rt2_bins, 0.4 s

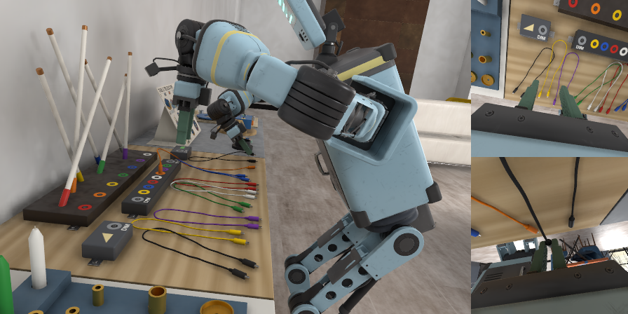R 331 -266 64, -65 -4 -76, 6 -100 0, 11. L 476 352 245, 9 1 -100, 0 -100 -1, 42. Base. Camera 326 1101 421, 4 -96 -27, -99 -7 9

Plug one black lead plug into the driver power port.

0 156 163 167 132 71 124 255 128 128 128 128 128 128 158 128 128 128
